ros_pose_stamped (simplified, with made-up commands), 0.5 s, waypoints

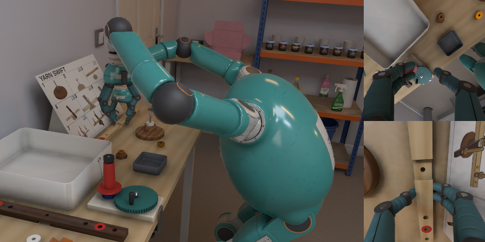R 600 -103 20, 1 0 -100, 100 0 1, 28, tips 0 -23 145, 12 22 146, -12 22 146. L 420 325 236, 0 1 -100, -70 -71 -1, 37, tips 0 28 145, 12 -26 146, -12 -26 146. Base. Camera 22 1222 617, 21 -90 -38, -97 -25 6
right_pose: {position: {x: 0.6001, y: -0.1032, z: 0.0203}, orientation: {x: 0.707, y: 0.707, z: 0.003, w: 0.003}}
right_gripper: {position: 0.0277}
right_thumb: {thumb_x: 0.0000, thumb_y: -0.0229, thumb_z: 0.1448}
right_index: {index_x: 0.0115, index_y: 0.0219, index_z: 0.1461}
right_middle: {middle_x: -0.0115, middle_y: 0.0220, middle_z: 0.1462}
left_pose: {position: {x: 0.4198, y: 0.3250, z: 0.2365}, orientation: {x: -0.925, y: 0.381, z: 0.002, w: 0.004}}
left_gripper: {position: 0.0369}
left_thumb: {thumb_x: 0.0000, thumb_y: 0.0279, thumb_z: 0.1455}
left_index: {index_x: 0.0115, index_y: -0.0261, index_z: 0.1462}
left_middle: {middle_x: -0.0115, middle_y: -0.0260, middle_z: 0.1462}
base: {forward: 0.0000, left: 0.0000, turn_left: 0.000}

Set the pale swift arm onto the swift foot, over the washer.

right_pose: {position: {x: 0.5977, y: -0.1016, z: 0.0494}, orientation: {x: 0.696, y: 0.718, z: 0.009, w: -0.007}}
right_gripper: {position: 0.0127}
right_thumb: {thumb_x: 0.0000, thumb_y: 0.0045, thumb_z: 0.1324}
right_index: {index_x: 0.0115, index_y: 0.0007, index_z: 0.1385}
right_middle: {middle_x: -0.0115, middle_y: 0.0005, middle_z: 0.1387}
left_pose: {position: {x: 0.4197, y: 0.3249, z: 0.2365}, orientation: {x: -0.924, y: 0.381, z: 0.002, w: 0.004}}
left_gripper: {position: 0.0371}
left_thumb: {thumb_x: 0.0000, thumb_y: 0.0274, thumb_z: 0.1452}
left_index: {index_x: 0.0115, index_y: -0.0260, index_z: 0.1463}
left_middle: {middle_x: -0.0115, middle_y: -0.0255, middle_z: 0.1462}
